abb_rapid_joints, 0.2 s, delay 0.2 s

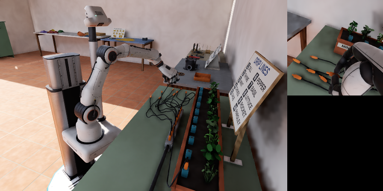R joints -89 21 82 -55 62 77, 172 714 916, -9 31 -95, 95 30 1, 0, tips 24 56 154, 26 83 156, 9 63 89, -15 62 80, -32 59 72. Torso joints 306. Base. Camera 882 -432 1420, -60 68 -43, 74 67 3
MoveAbsJ [-88.6,21.3,81.9,-54.7,62.2,77.5], vmax, fine, tool0;
g_MoveTo 0.0;
Set_thumb [24.3,56.4,153.9];
Set_index [25.6,83.4,155.8];
Set_middle [9.2,63.4,89.2];
Set_ring [-14.6,61.5,79.7];
Set_little [-31.5,59.3,72.3];
Set_torso [306.0];
Set_base [0.0,0.0,0.0];

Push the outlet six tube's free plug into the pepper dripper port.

MoveAbsJ [-83.2,14.9,83.6,-53.9,71.4,57.2], vmax, fine, tool0;
Set_thumb [26.3,66.5,149.0];
Set_index [27.5,73.5,151.9];
Set_middle [9.2,63.5,89.1];
Set_ring [-14.9,61.9,79.2];
Set_little [-31.0,59.3,72.4];
Set_base [-0.2,0.1,0.0];
